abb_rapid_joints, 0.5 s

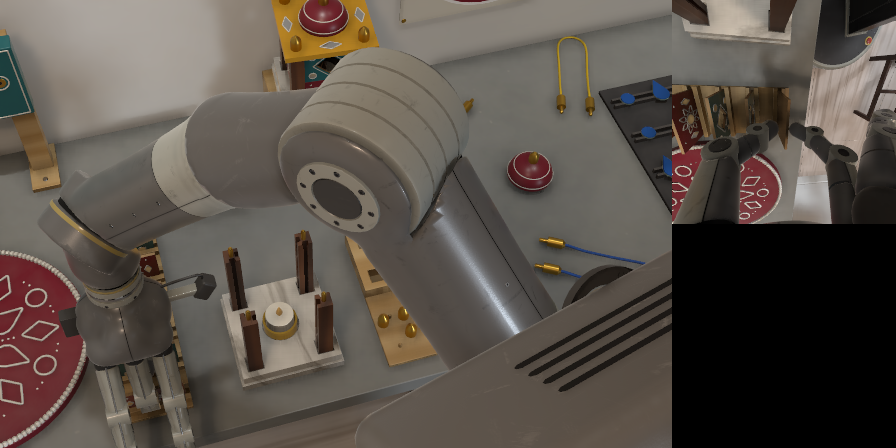R joints -29 29 4 110 -10 53 -152, 461 275 897, -12 3 -99, -96 23 12, 14, tips 0 -20 176, 30 117 163, 0 17 178, -30 125 157. Torso joints 740. Base. Camera -81 334 1931, 50 -29 -82, -49 -87 1
MoveAbsJ [-28.6,29.3,3.8,110.0,-9.9,53.4,-151.7], vmax, fine, tool0;
g_MoveTo 13.8;
Set_thumb [0.0,-19.7,176.0];
Set_index [30.3,117.3,163.4];
Set_middle [0.0,17.5,177.8];
Set_ring [-30.3,124.8,156.9];
Set_torso [739.9];
Set_base [0.0,0.0,0.0];

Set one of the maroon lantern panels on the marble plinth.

MoveAbsJ [-28.3,30.6,3.8,109.8,-9.7,52.3,-151.6], vmax, fine, tool0;
g_MoveTo 12.6;
Set_thumb [0.0,-17.9,176.1];
Set_index [30.3,123.3,158.1];
Set_middle [0.0,15.7,177.9];
Set_ring [-30.3,125.0,157.0];
Set_base [0.1,0.0,0.0];
